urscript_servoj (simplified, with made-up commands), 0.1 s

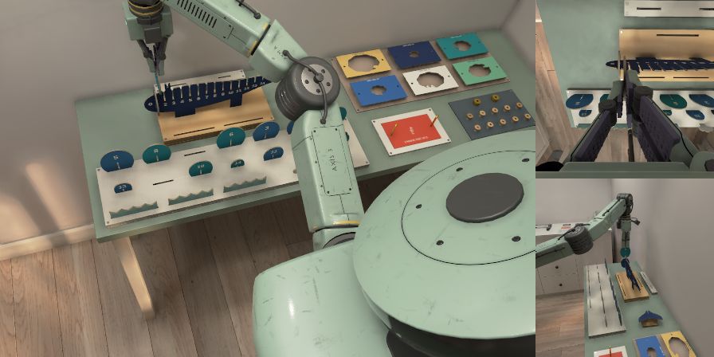R joints 13 107 -78 59 98 -109 -130, 814 188 195, 0 -1 -100, -1 -100 1, 2. Torso joints 556. Base. Camera 48 266 971, 47 -24 -85, -31 -94 9
servoj([0.2293, 1.8636, -1.3554, 1.0325, 1.7180, -1.9071, -2.2772])
rq_move(250)
set_torso([0.556])
set_base([0.000, 0.000, 0.0000])

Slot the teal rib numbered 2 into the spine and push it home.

servoj([0.2415, 1.8477, -1.3561, 1.0540, 1.7106, -1.8964, -2.2710])
rq_move(255)
set_base([0.000, 0.000, 0.0001])
